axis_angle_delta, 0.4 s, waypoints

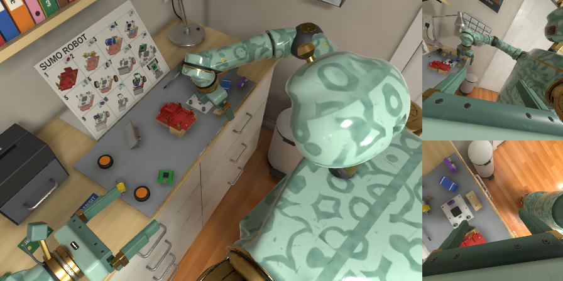R 523 -203 140, -6 -34 -94, -99 13 1, 110. L 323 230 351, 6 -100 -7, -97 -8 25, 110. Base. Camera 60 287 897, 41 -41 -82, -70 -72 1

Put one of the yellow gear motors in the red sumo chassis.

right position: -0.3 0.3 0.2; rotation: -0.70 -0.71 -0.02 0.3
left position: -0.4 0.4 -0.1; rotation: -0.75 -0.64 -0.15 0.3
base: 4.9 -5.0 3.0
